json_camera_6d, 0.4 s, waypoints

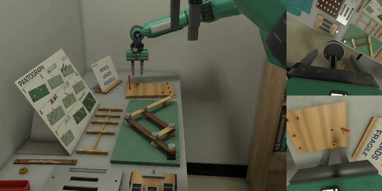R -31 -120 1521, 0 91 42, -100 3 -8, 33. L 90 -150 654, 1 92 40, -21 -39 90, 110. Base. Camera 1361, 0 -92 -40
{"right": {"position": [-0.031, -0.120, 1.521], "rotation": [0.086, 0.414, -0.906, -0.996, 0.035, -0.079], "gripper": 0.033}, "left": {"position": [0.090, -0.150, 0.654], "rotation": [-0.977, 0.092, -0.194, -0.215, -0.387, 0.897], "gripper": 0.110}, "base": [0.000, 0.000, 0.000]}

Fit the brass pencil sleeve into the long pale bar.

{"right": {"position": [-0.030, -0.073, 1.542], "rotation": [0.087, 0.416, -0.905, -0.996, 0.036, -0.079], "gripper": 0.033}, "left": {"position": [0.091, -0.150, 0.655], "rotation": [-0.977, 0.092, -0.194, -0.215, -0.387, 0.897], "gripper": 0.110}, "base": [0.000, 0.000, 0.000]}
